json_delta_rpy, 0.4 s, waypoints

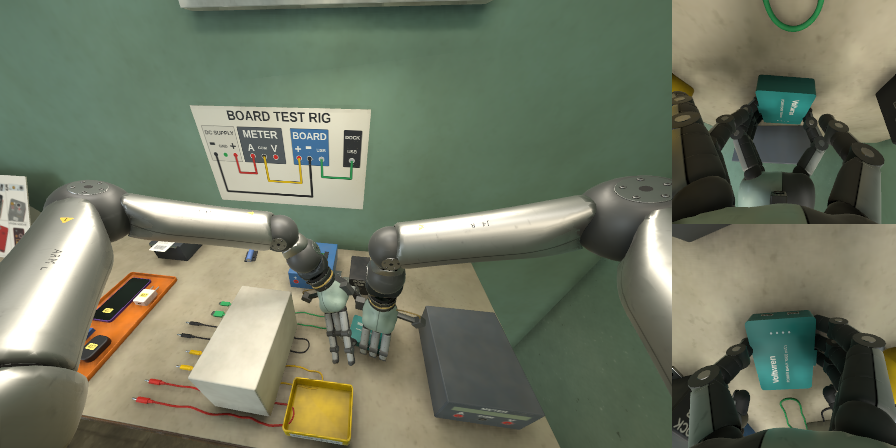R 449 -32 21, 0 -4 -100, -99 15 0, 63, tips 0 -42 145, 23 38 146, 0 38 146, -23 38 146. L 458 22 53, -9 -57 -82, 99 -15 0, 83, tips 0 51 145, 23 -100 132, 0 -49 147, -23 -102 130. Base. Camera 140 17 594, 79 15 -59, 18 -98 0

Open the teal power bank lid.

{"right": {"position": {"x": 0.7, "y": -0.2, "z": -0.1}, "rotation": {"roll": -0.1, "pitch": 0.2, "yaw": 0.0}, "grip": 0.38, "thumb": {"thumb_x": 0.0, "thumb_y": 50.2, "thumb_z": -20.7}, "index": {"index_x": 0.0, "index_y": -29.4, "index_z": -7.1}, "middle": {"middle_x": 0.0, "middle_y": -30.0, "middle_z": -7.0}, "ring": {"ring_x": 0.0, "ring_y": -29.4, "ring_z": -6.8}}, "left": {"position": {"x": -0.5, "y": -5.0, "z": -35.1}, "rotation": {"roll": -0.6, "pitch": -0.2, "yaw": 0.4}, "grip": 0.62, "thumb": {"thumb_x": 0.0, "thumb_y": -2.2, "thumb_z": 0.1}, "index": {"index_x": 0.0, "index_y": -2.8, "index_z": -2.8}, "middle": {"middle_x": 0.0, "middle_y": 1.4, "middle_z": 0.1}, "ring": {"ring_x": 0.0, "ring_y": -0.3, "ring_z": -0.3}}, "base": {"forward": 0.0, "left": -0.1, "turn_left": 0.0}}
